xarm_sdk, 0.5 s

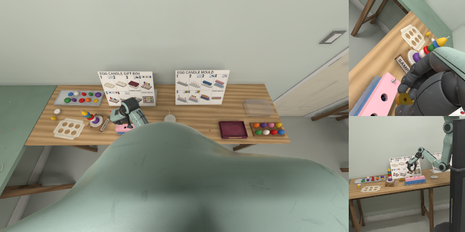R 478 247 979, 12 -3 -99, 24 97 0, 19, tips 19 37 149, 31 74 150, 8 75 150, -14 52 67. Base. Camera 90 -15 1714, 43 -10 -90, -23 -97 0
arm.set_servo_cartesian([477.6, 247.2, 979.2, -179.9, 7.0, 166.0])
arm.set_gripper_position(138)
arm.move_thumb(19.1, 36.6, 148.7)
arm.move_index(31.2, 74.1, 149.7)
arm.move_middle(7.8, 74.8, 149.7)
arm.move_ring(-13.5, 52.0, 67.1)
base.move(0.0, 0.0, 0.0)

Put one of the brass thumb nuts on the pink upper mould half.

arm.set_servo_cartesian([484.7, 277.9, 976.1, -180.2, 6.4, 187.6])
arm.set_gripper_position(31)
arm.move_thumb(20.5, 50.5, 145.0)
arm.move_index(29.8, 65.7, 147.1)
arm.move_middle(7.3, 68.1, 146.8)
